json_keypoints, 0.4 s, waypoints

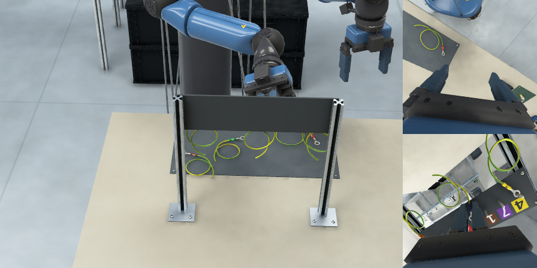R 598 -83 1050, 92 -35 -18, 39 83 40, 15. L 424 237 982, 7 1 -100, 0 100 1, 94. Camera 1591 -523 1935, -73 21 -65, 30 96 -2
{"right": {"points": [487.9, -41.8, 1071.3, 591.8, -97.5, 1043.1, 605.2, -68.9, 1057.0]}, "left": {"points": [415.7, 236.0, 1101.4, 424.1, 293.6, 982.0, 423.9, 179.6, 981.4]}}

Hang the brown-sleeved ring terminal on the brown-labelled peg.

{"right": {"points": [436.3, -26.0, 1079.0, 537.7, -83.9, 1046.4, 552.3, -56.3, 1061.0]}, "left": {"points": [415.9, 236.1, 1101.4, 424.3, 293.7, 982.0, 424.1, 179.7, 981.4]}}
